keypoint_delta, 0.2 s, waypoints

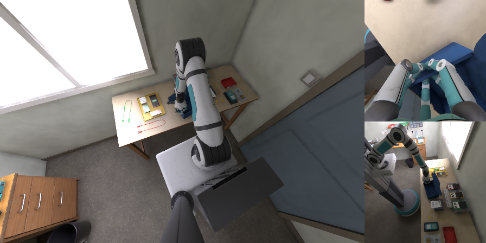R -14 905 577, 0 100 0, 81 0 58, 15, tips 0 -13 145, 13 -7 146, 9 15 147, -9 15 146, -13 -8 145. Base. Camera 1824, 0 89 46, 100 0 0

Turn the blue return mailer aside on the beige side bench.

R478500481515499506485499493t500500500i498504499m499496498r502496498l501504499
